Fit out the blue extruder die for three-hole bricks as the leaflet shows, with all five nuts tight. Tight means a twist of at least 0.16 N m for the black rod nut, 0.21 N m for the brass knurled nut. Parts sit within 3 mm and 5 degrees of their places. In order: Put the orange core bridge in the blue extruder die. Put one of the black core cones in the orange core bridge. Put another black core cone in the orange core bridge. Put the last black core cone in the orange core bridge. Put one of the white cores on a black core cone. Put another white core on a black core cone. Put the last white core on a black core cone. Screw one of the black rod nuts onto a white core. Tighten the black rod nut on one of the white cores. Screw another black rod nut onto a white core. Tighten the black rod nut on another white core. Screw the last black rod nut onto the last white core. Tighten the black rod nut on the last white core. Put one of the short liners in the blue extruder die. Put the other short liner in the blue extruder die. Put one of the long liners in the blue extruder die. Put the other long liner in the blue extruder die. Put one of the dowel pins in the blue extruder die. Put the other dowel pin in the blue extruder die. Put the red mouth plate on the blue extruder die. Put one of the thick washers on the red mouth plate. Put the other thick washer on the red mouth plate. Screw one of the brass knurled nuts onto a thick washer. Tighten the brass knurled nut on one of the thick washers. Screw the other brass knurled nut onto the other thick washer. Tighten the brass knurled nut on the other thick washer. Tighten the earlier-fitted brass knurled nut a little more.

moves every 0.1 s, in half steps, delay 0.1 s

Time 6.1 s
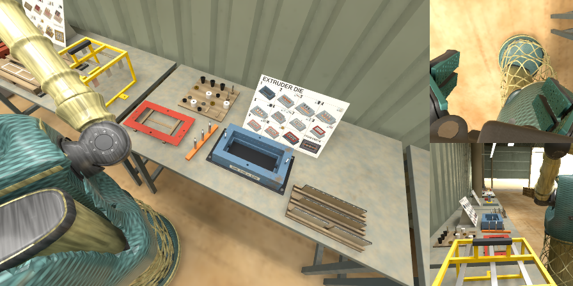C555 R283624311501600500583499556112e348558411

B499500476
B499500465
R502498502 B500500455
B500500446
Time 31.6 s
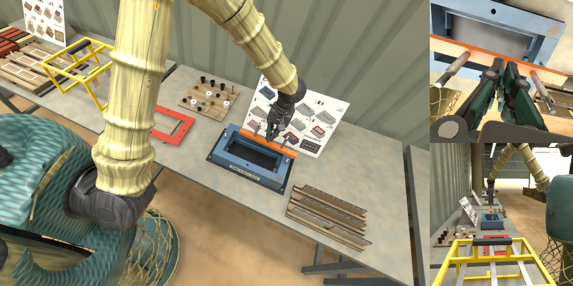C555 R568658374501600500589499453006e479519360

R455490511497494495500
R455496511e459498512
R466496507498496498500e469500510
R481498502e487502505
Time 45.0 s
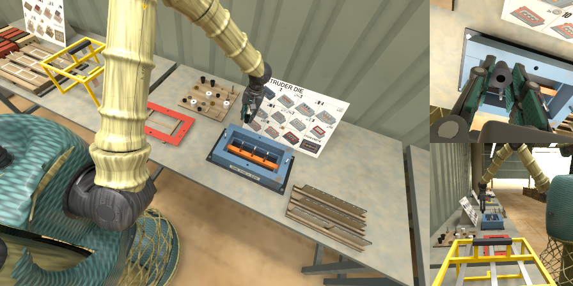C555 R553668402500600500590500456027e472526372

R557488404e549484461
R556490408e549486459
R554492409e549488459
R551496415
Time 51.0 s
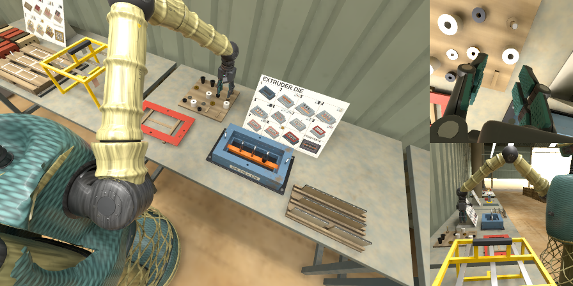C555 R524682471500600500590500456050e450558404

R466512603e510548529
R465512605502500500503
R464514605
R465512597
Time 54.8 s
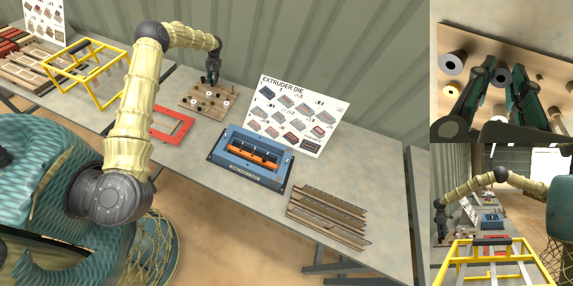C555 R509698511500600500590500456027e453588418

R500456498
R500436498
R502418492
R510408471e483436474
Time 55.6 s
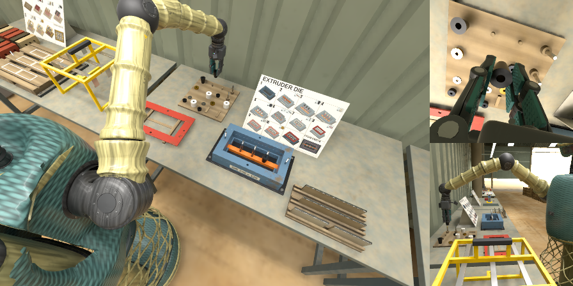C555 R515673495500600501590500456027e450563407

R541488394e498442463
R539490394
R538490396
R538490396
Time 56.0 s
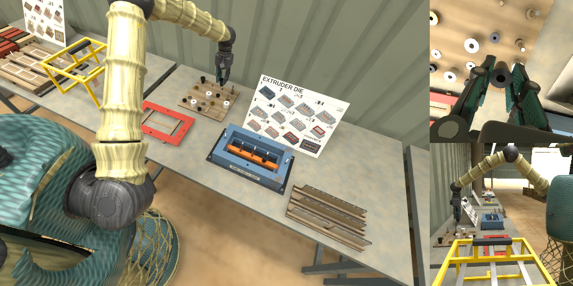C555 R523671475500600501590500456027e450554401

R539490394e514450462
R539490394e514454462
R539490394e518456461
R538490396e525458460
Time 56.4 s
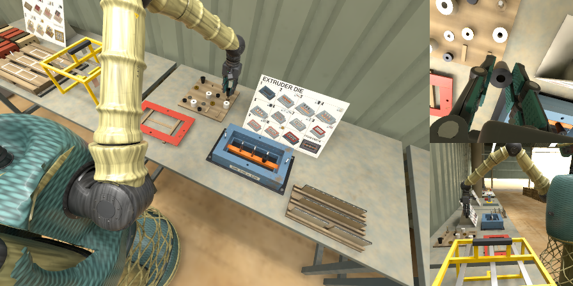C555 R532669450500600501590500456027e455540390

R540490396e527460459
R540490396e530462457
R538492396e531464458
R538492396e532464456
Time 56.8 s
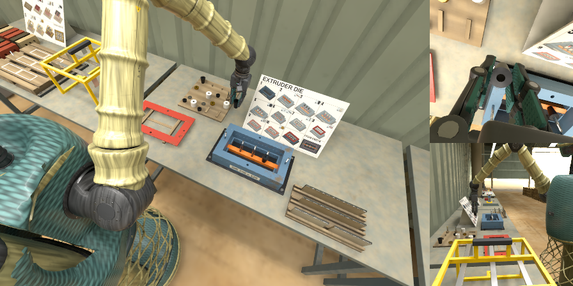C555 R541667427500600500590500456028e461531380

R539492394e534466456
R539494394e536468455
R538494396e538472455
R538496398e539474453
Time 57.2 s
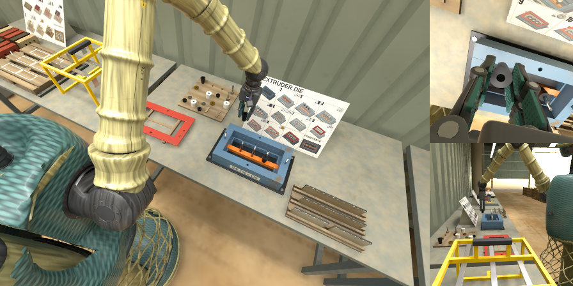C555 R549666404500600500590500456028e470524370

R538494398e539476453
R538496398e539478453
R534500405e540484457
R527512430e537494471
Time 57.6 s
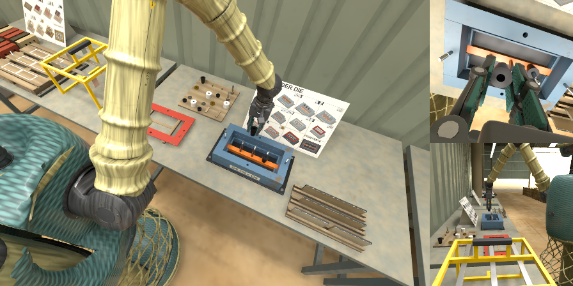C555 R557665383500600500590500456028e479519359

R518524455e535504487
R508524479e525508499
R502518492e513506505
Re505504505
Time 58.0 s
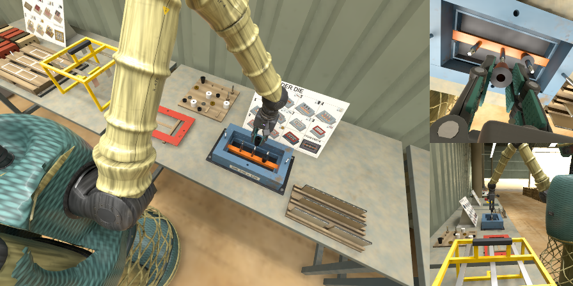C555 R559670377500600500590500456028e485520358

hold
hold
R500498500506500499500
R500498500513500499500
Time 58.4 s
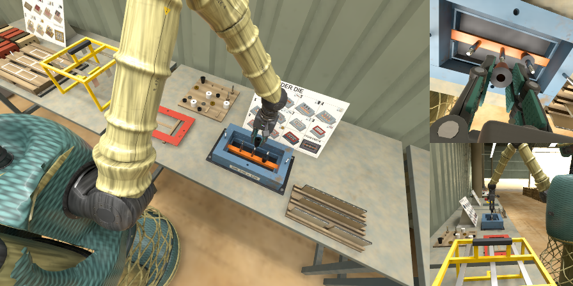C555 R559671377501600501590500456028e486519356

R500496498515500499500
R498496498510500500500
hold
hold
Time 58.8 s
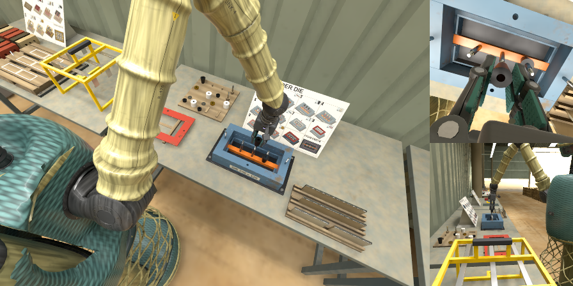C555 R559670376501600508590503456028e490516348

R500498502
hold
hold
hold
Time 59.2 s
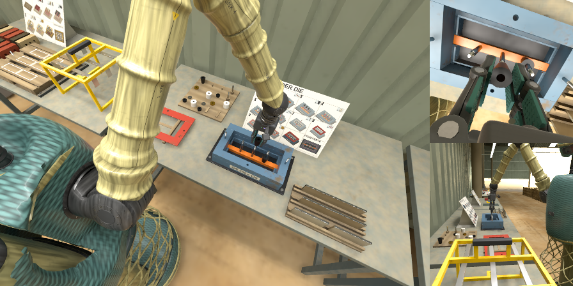C555 R559670377501600508590503456028e490517349

R498506500
R498514498502500502500
R498520498
R500522500
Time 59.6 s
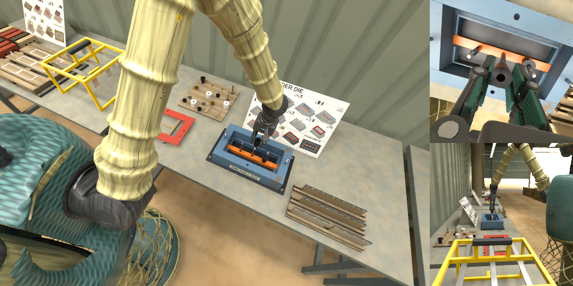C555 R559673376500600509590504456028e493518348

R500524502
R498526502
R498532500e522516511
R500540498
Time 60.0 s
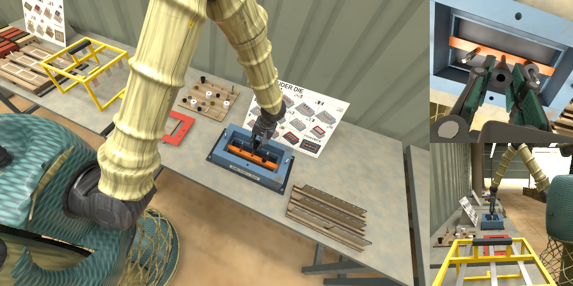C555 R559680376500600509590504456028e498521350

R500548500
R500552500
R500550500
R498546500
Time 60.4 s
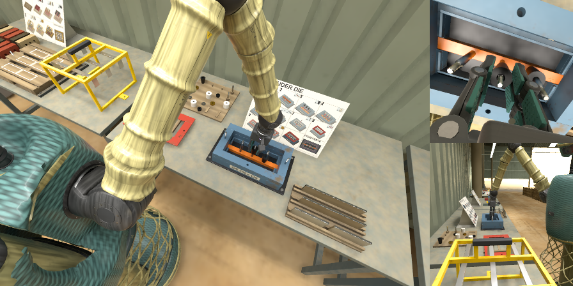C555 R559689376500600509590504456028e505525351

R498532500
R500520500
hold
R498502500
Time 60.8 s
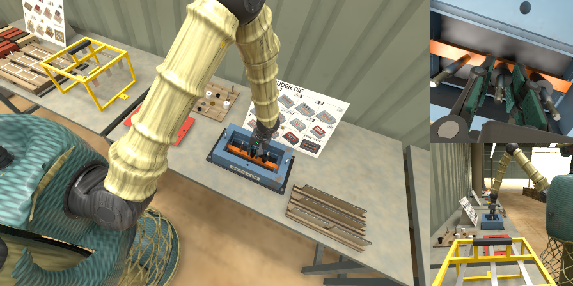C555 R559696376500600509590504456028e512529352

hold
hold
R498502500500500500516
hold
hold
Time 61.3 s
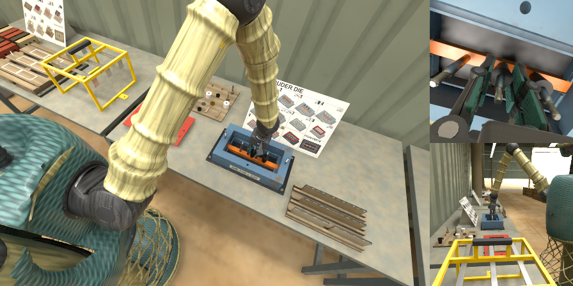C555 R559696376500600509590504456031e512529351

hold
R500490500498500500500
R500472500
R498448500496500499500
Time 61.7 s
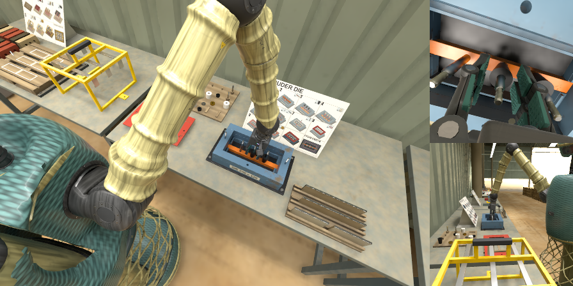C555 R560695376500600508590504456044e510528352

R496420499492500500500e411466524
R495404505490500500500e393466531
R490402516490500500500e390470528
R480424537492500500500e403484533
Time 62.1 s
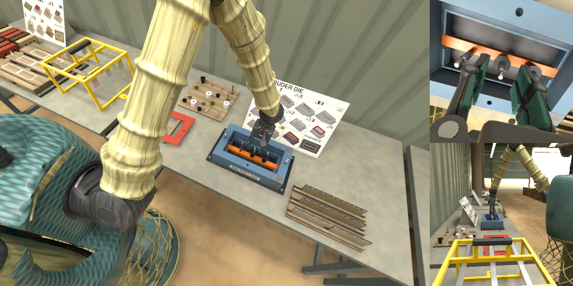C555 R559678377500600503590501456044e489521357

R470456565e421500545
R460484592
R454504601498500500500
R452510600
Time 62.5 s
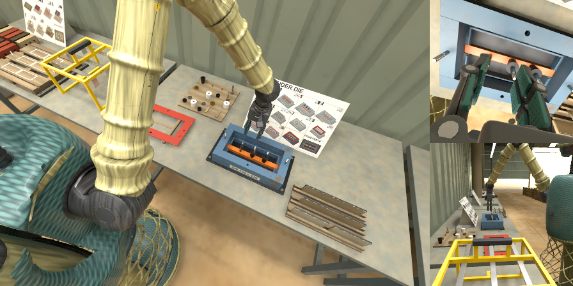C555 R553669389500600500590500456044e477521364

R452510602
R452510600502500500503e457530548
R454512603
R454512603
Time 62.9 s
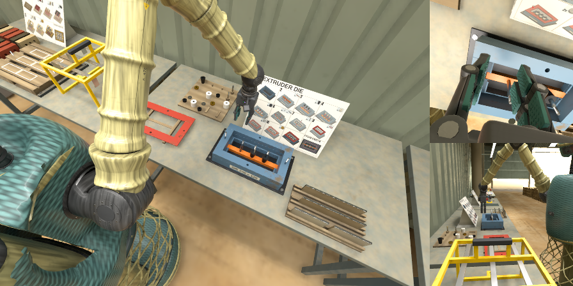C555 R542672414501600500590499456047e464529378

R452514602
R452514600e462538545
R453514598e462542545
R452514602
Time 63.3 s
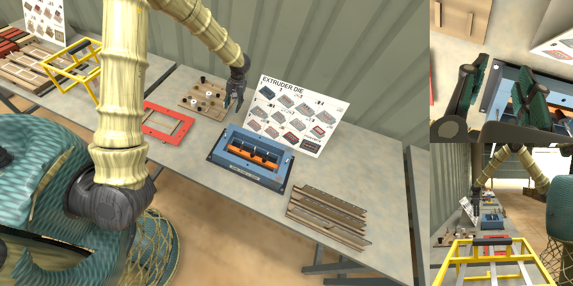C555 R532675436501600500590499456047e455538388

R454516601
R454516601502500500503
R454518601e471550541
R454516601e487544534
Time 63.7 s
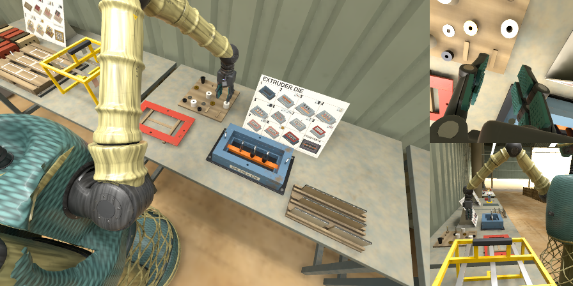C555 R522678458500600500590500456050e449548397

R452516602e504538528
R455514599
R455516599e504544531
R452516600e512546529
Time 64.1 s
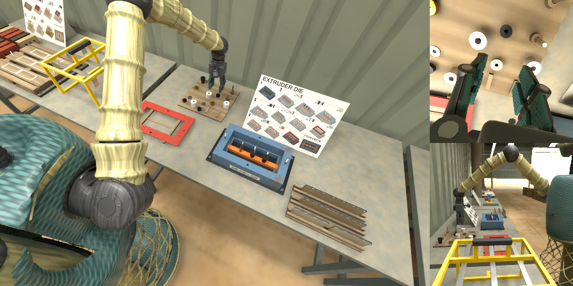C555 R512682479500600500590500456050e449557404

R454516601e507554532
R455516599
R454516601
R456516593
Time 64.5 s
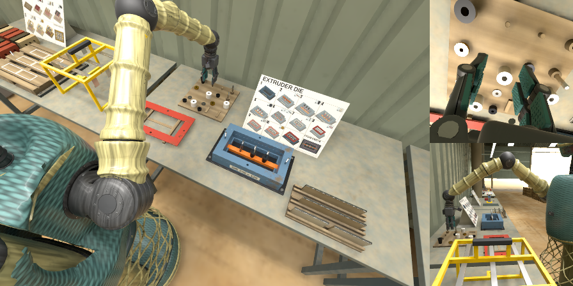C555 R502685501500600500590500456050e449571411

R465514580
R474510564502500500503
R482508545
R488504526
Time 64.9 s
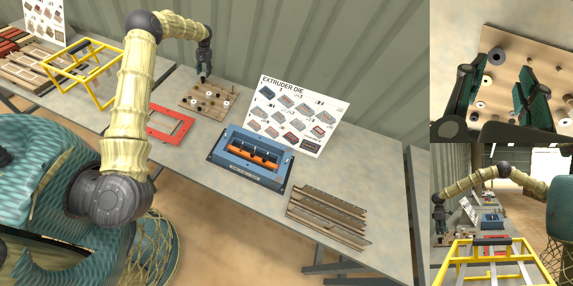C555 R494688517500600499590500456052e450584416

hold
hold
hold
hold
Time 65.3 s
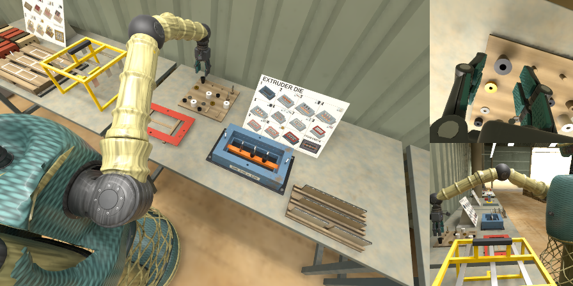C555 R493689519500600500590500456053e450584417

hold
hold
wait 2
R500508498
R501518496
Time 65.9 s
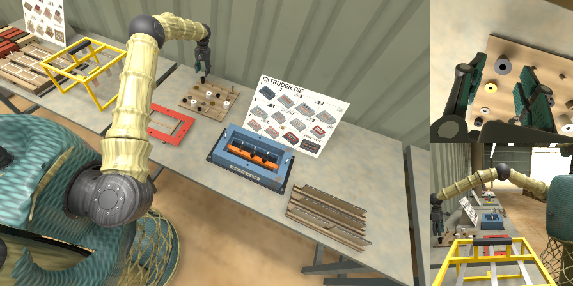C555 R493689519500600500590500456053e450584417

R501534494
R501542496
R500538498
R500528498
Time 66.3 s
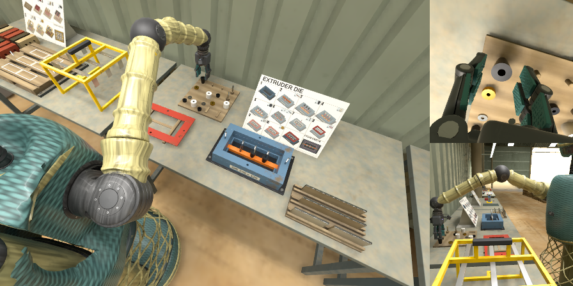C555 R494697519500600500590500456053e451588418

R500518498
R500510500
hold
R498500500
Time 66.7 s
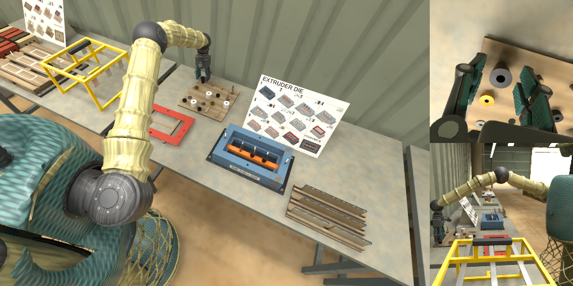C555 R494700518500600500590500456053e451590418

R498498500500500500460
R498498500500500500460
R500500500500500500460
R500500500500500500461
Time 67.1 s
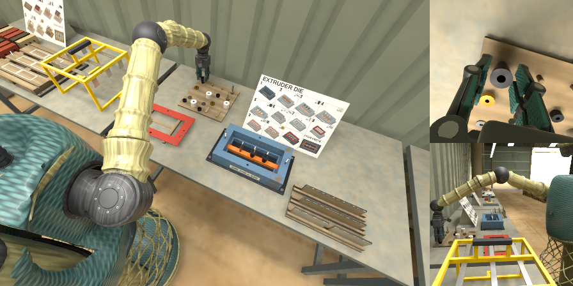C555 R494700518500600500590500456027e451590418

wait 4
R500490498
R500478498e490490498
R500466500
R498460498
